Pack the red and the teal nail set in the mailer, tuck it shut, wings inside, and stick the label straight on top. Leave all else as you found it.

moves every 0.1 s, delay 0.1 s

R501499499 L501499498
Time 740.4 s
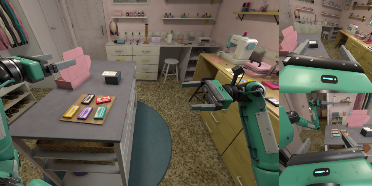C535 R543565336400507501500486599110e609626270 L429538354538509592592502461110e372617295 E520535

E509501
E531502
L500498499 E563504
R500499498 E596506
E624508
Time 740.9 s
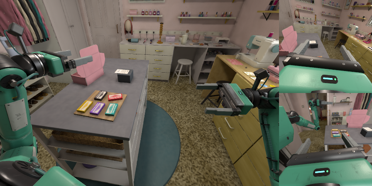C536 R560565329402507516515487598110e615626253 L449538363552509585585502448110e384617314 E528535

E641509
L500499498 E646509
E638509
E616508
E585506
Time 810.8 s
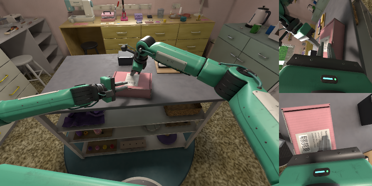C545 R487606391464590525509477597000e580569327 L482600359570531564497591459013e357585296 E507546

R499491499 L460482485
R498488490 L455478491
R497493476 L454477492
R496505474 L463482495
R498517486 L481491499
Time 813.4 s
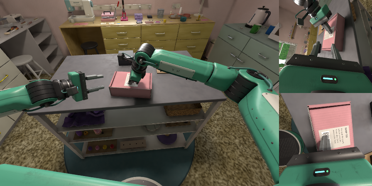C545 R485607373464590525509477597000e589569325 L458588351570531564496591459040e341566268 E507546

R501479502500500500540
R508471504500500500540
R517470505500500500540
R525470507500500500523
R528469508
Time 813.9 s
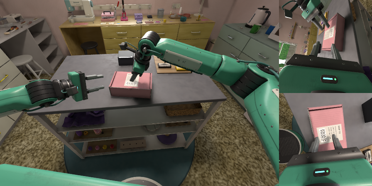C545 R490594374464590525509476597051e591564325 L458588351570531564496591459040e341566268 E507546

R530469509
R528472508
R518483506
hold
R499501502
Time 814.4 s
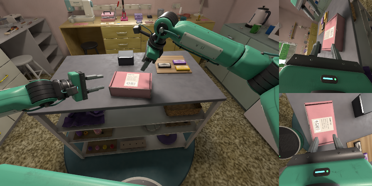C545 R503581376464590525509476597050e600557322 L457588351570531564496591459040e341566268 E507546

hold
hold
hold
R499502502
hold
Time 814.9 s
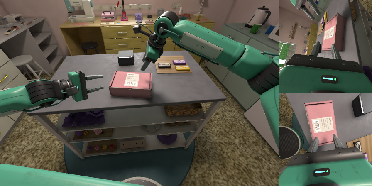C545 R503580376464590525509476597050e600557322 L457588351570531564496591459040e341566268 E507546

hold
hold
hold
hold
hold
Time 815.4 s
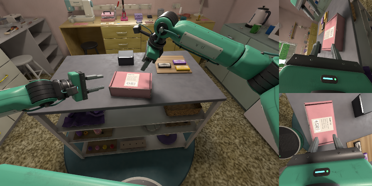C545 R503581377464590525509476597050e600557322 L457588351570531564496591459040e341566268 E507546

done
